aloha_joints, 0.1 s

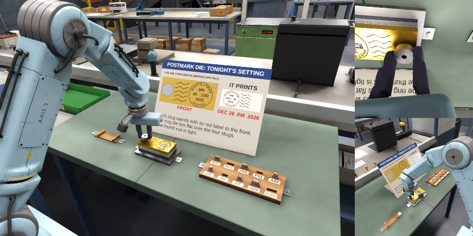R joints 13 29 18 110 -26 50 -17, 527 8 68, -1 0 -100, -29 96 0, 25. Torso joints 507. Base. Camera -10 -473 542, 74 45 -51, 49 -87 -6
[0.226, 0.509, 0.321, 1.928, -0.453, 0.866, -0.294, 0.35, 0.507, 0.000, 0.000, 0.000]

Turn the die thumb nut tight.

[0.121, 0.510, 0.183, 1.902, -0.364, 0.871, 0.122, 0.21, 0.507, 0.000, 0.000, 0.000]
